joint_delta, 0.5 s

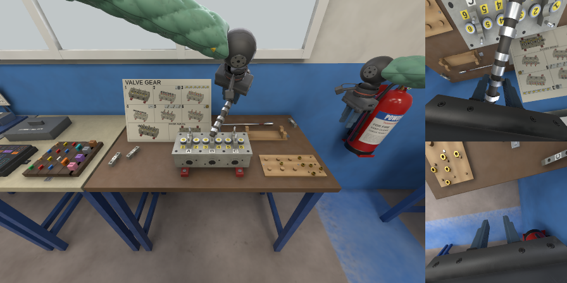R joints -45 114 38 100 105 -78 -65, 733 -563 151, 0 0 -100, 100 -1 0, 31. L joints 130 19 -117 114 -92 64 -113, 718 -71 267, 50 0 -87, 38 90 22, 33. Torso joints 562. Base. Head 0 39. Camera 149 -5 532, 77 0 -64, 0 -100 0

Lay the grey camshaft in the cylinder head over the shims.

R499500500500500501500500 L503519495528485500729490 T501 B500500500
